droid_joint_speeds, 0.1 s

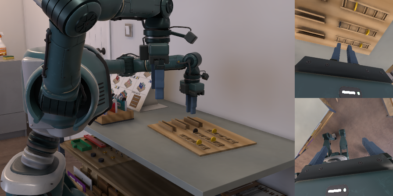R joints -13 134 49 123 -39 87 -124, 290 -200 338, 0 0 -100, 0 -100 0, 110. L joints 76 60 -69 93 -97 99 56, 480 354 127, -1 0 -100, 43 -90 -1, 20. Torso joints 353. Base. Camera 203 -1163 546, 6 97 -23, 100 -6 0

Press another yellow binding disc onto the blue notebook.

[-0.01, 0.00, 0.00, -0.01, 0.00, 0.00, 0.00, 0.00, 0.01, -0.73, -0.13, -0.69, -0.27, -0.12, -0.07, 0.81, 0.000, 0.000, 0.000, 0.00]
